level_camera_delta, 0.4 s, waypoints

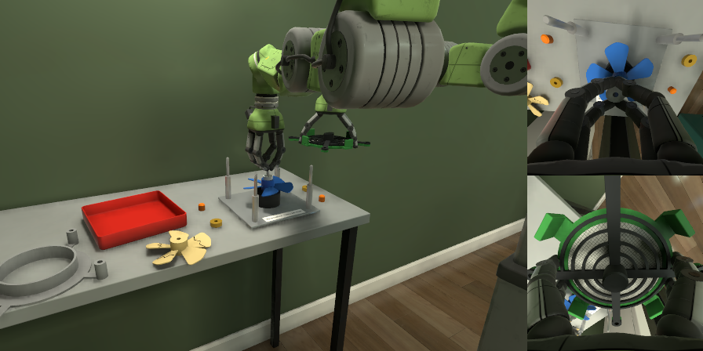R 205 235 1020, 0 100 0, 97 0 -26, 126, tips 18 -80 142, 18 81 142, -18 82 142, -18 -81 141. L 8 259 854, 0 100 0, 84 1 55, 0, tips 19 4 146, 18 -5 146, -18 -6 146, -18 7 146. Base. Camera 1205, 1 32 95, 100 -2 0

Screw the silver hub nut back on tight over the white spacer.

R500500500t499520506i502474508m502476508r502521507 L510500505500498499500t499492496i500513494m500513494r500486494 B500500500
